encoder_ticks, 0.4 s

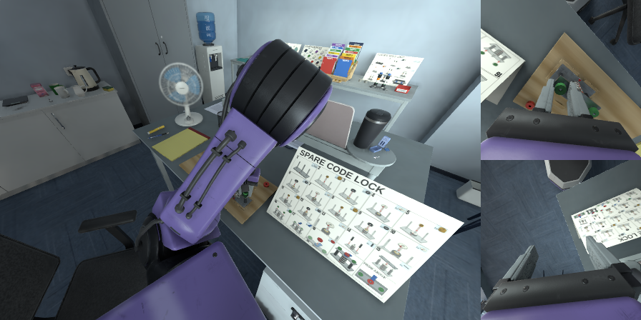R joints 152 27 59 75 12 -136 92, 461 -165 461, 0 0 -100, 0 100 0, 94. L joints 149 -12 -35 132 58 -43 -15, 344 398 89, 0 0 -100, -66 75 0, 28. Torso joints 654. Base. Head 56 42. Camera 97 69 627, 42 62 -67, 83 -56 0
3775,2353,2718,2903,2181,496,3096,94,3739,1915,1646,3545,2713,1560,1873,28,654,0,0,2048,2686,2525

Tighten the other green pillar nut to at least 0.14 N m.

3775,2353,2718,2903,2181,496,3096,94,3718,1887,1630,3545,2769,1531,2451,28,654,0,0,2048,2685,2524
